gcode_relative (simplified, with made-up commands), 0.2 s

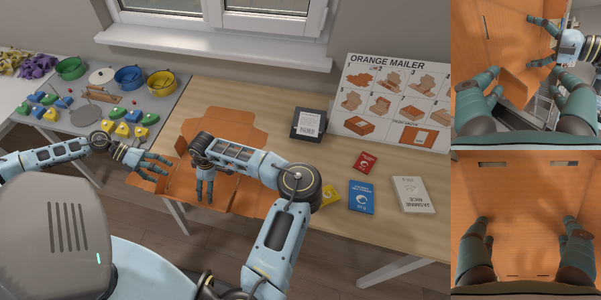R 443 -15 15, 0 0 -100, -100 -1 0, 112, tips 19 -66 131, 19 66 131, -19 66 131, -19 -66 131. L 403 137 83, 1 -85 -53, 0 -53 85, 80, tips 19 48 131, 19 -48 131, -19 -48 131, -19 48 131. Base. Camera 59 -249 821, 54 23 -81, 30 -95 -7

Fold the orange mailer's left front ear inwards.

T1 G91 G1 X0.0 Y0.0 Z0.0 A0.0 B0.0 C0.0 S101.6
T1 M100 (middle) 0.0 -1.0 -0.2
T2 G91 G1 X0.4 Y4.3 Z1.9 A1.1 B-0.2 C0.0 S79.7
